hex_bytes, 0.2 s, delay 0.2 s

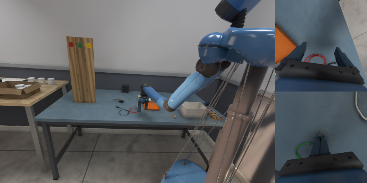R 690 619 1558, 0 100 0, -83 0 -55, 6. L 90 570 1093, 0 100 0, -65 0 -76, 94. Base. Camera 1412, 2 34 94, 100 -7 0

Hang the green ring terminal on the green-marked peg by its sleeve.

7E37F26328CE821771FF1800800800800800800000800800800
